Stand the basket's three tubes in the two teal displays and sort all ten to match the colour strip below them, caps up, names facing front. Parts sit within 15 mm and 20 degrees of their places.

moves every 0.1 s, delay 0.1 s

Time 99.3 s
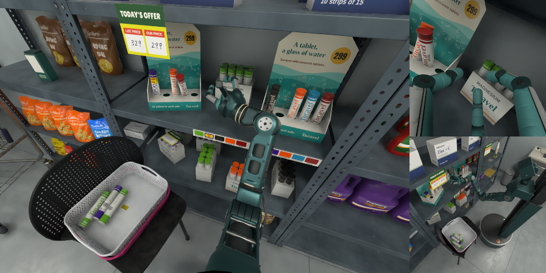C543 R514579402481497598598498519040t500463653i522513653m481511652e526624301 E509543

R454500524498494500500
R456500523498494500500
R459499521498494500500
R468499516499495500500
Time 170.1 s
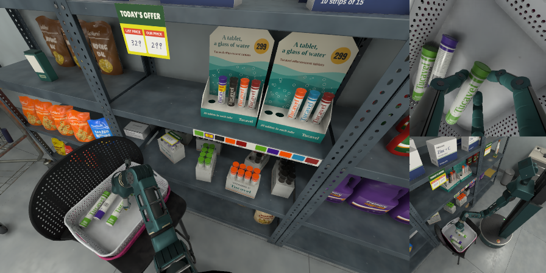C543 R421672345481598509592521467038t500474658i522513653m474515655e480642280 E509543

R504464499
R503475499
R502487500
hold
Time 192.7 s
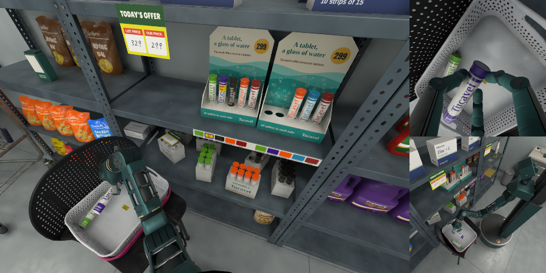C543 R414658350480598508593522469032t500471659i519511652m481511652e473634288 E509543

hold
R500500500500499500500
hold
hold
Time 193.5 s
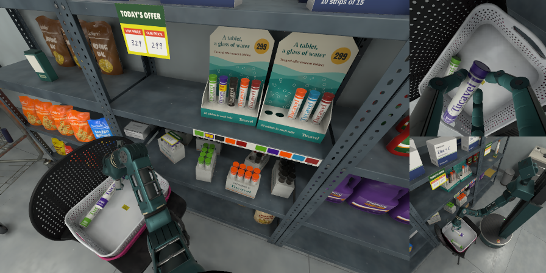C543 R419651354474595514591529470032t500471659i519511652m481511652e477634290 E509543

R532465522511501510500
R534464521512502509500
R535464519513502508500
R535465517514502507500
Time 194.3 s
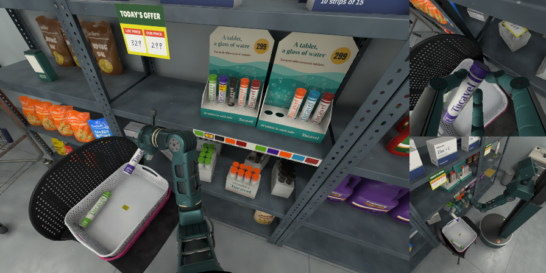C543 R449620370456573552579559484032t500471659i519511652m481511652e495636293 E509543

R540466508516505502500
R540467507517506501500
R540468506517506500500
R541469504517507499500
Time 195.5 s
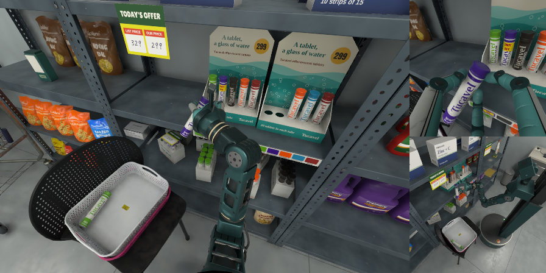C543 R504583373491523597585552496032t500471659i519511652m481511652e516638289 E509543

R540484492511513491500
R539486492509513490500
R538488492508513489500
R537490491507513489500
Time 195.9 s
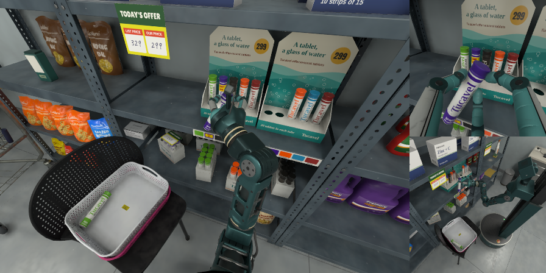C543 R521576370512508599590540486032t500471659i519511652m481511652e520639286 E509543

R537491490507513489500
R537491489506513489500
R536492489505514489500
R535493488504514488500
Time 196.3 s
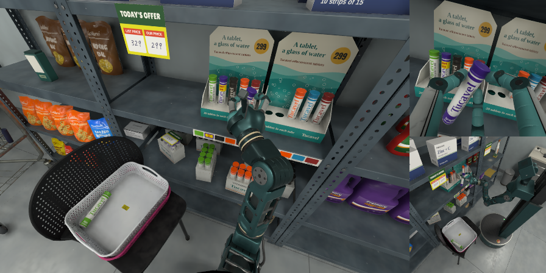C543 R536572366529497596592529473032t500471659i519511652m481511652e523640283 E509543

R535494487503514488500
R535495488503514488500
R536495491502514488500
R536495498501513489500
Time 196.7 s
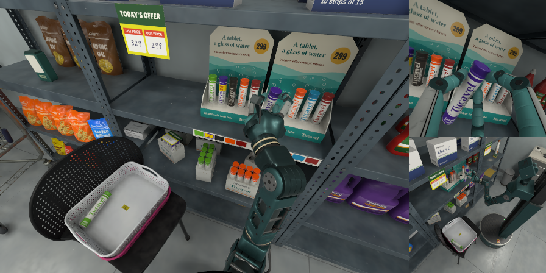C543 R552570360546486588589514456032t500471659i519511652m481511652e526641280 E509543

R533496516501510492500
R530498534501506495500
R523499543500503497500
R516501541
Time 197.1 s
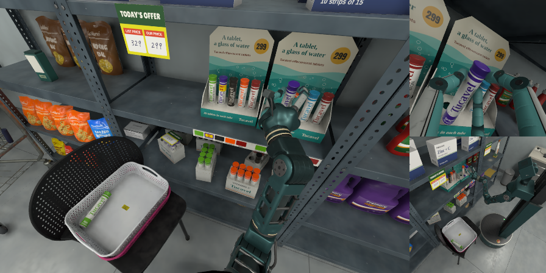C543 R566568369555479581583505445032t500471659i519511652m481511652e529638283 E509543

R509506529
R504510516
R501507506
R500502502
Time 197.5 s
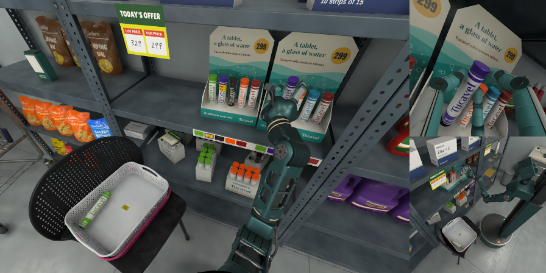C543 R570571380555479581583504444032t500471659i519511652m481511652e530634287 E509543

hold
hold
R499500501501499499500
R499500501502499499500
R500501501502499499500
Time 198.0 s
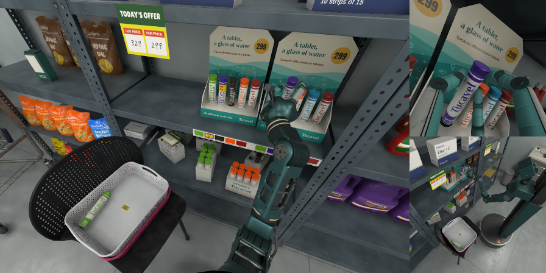C543 R570571380555479581583504445032t500471659i519511652m481511652e530634287 E509543

R500502501
R500503501
R500504501
R500503501
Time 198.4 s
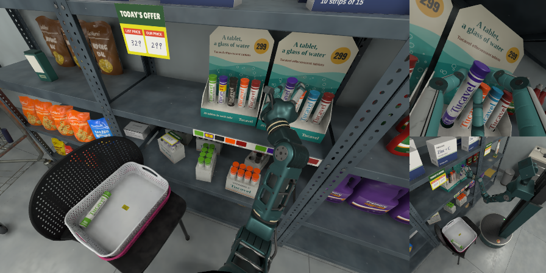C543 R570572381554477581584504445032t500471659i519511652m481511652e530635287 E509543

R500502500
R500502498
R499502498
R500504499
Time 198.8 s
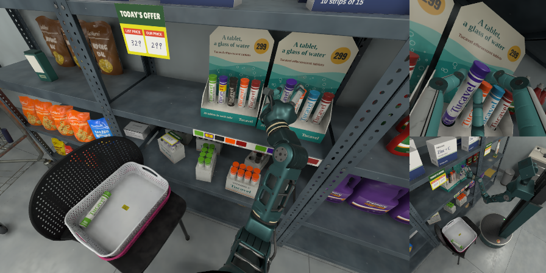C543 R570573381554477581584504446032t500471659i519511652m481511652e530636286 E509543

R500506501
R501506501
hold
hold
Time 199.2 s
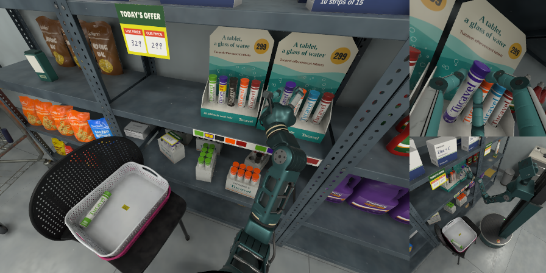C543 R570575381554477581584504445032t500471659i520511652m482511652e529637285 E509543

hold
R501505504497500501500
R503512508495500501500
R504514509494500502500
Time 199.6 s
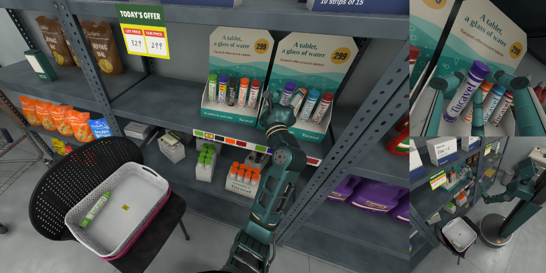C543 R570577382554479582584503445032t500471659i520511652m482511652e529636285 E509543

R503512507494500502500
R501506503
R501502501499500501500
hold
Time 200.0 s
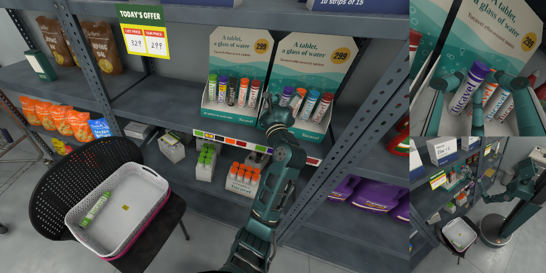C543 R571581384554486583584501445032t500471659i520511652m482511652e530636286 E509543

hold
Rt500497499i502501500m496503500
Rt500493498i504502500m493504500
Rt500493498i505503500
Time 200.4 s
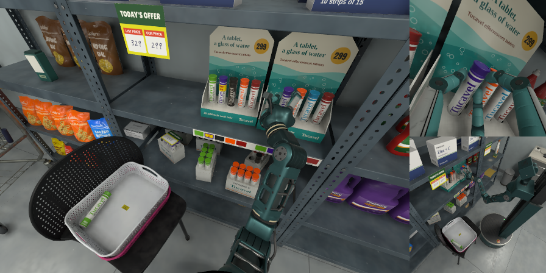C543 R572582384554486583584502445033t500470658i520511652m481511652e530635286 E509543

Rt500493497m495503500
Rt500487499i499500500m501500500
Rt500486500
Rm503498500
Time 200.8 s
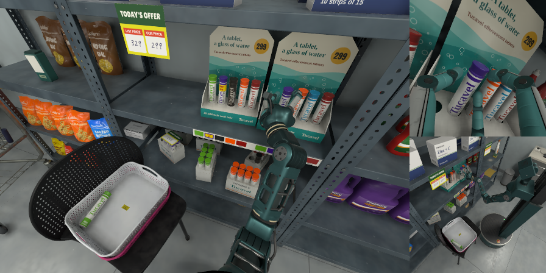C543 R572581384554486583584502445048t500459656i524514652m475514651e530635286 E509543

Ri498499500
Rt500499500
hold
hold
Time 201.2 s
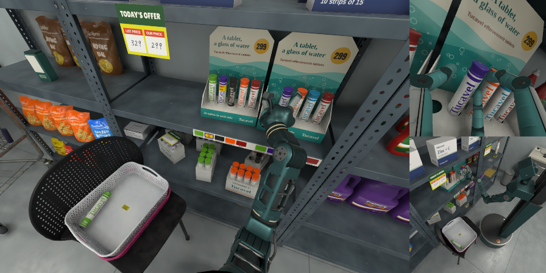C543 R572581384554486583584502445050t500450656i521512652m478513651e530635286 E509543

R494501491
R487502482
R481499477499500500500t500504499
R477494477497499502500t500509498i501500501m500500501
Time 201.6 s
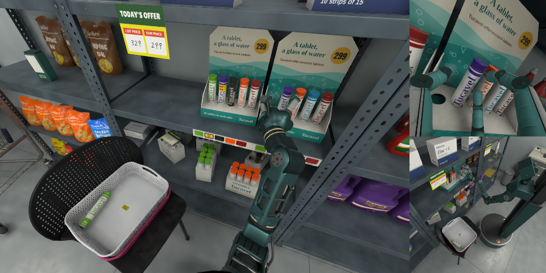C543 R567582378554487583584502445049t500451656i521512652m478512651e527639283 E509543

R468492482493497505500t500510498
R460494487489496507500t500508498
R455505489488496508500
R454518490488496508500t500503499
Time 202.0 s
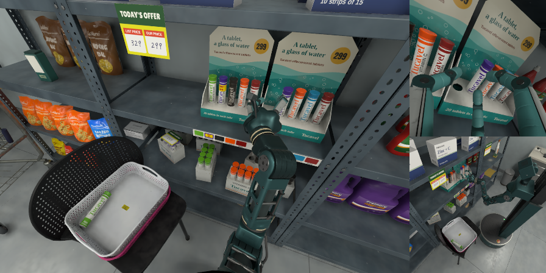C543 R550581371551503586586502449043t500461653i522513653m478513652e523638285 E509543

R454524490489496507500
R454525490489496507500
R453525490488495508500
R453526490488495508500
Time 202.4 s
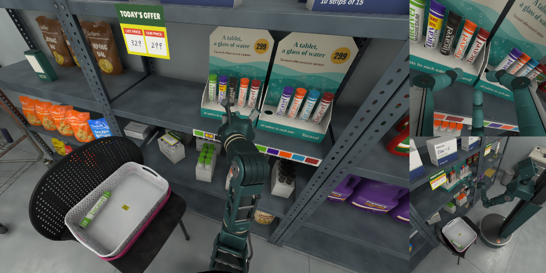C543 R533591367545521587588503453042t500463653i522513653m478513652e516641285 E509543

R454525490489496508500
R454525490489496508500
R454525490488496508500
R454525490488496507500
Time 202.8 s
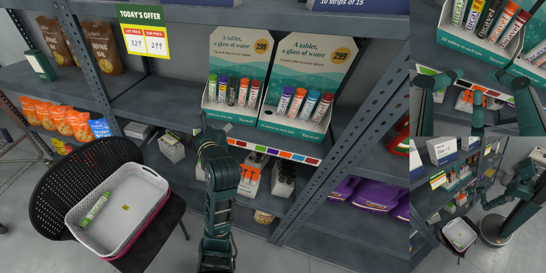C543 R512603363536540584591507458042t500463653i522513653m478513652e507642284 E509543

R454525491489495507500
R454525491489495508500
R454526490488496508500
R454525490488496508500
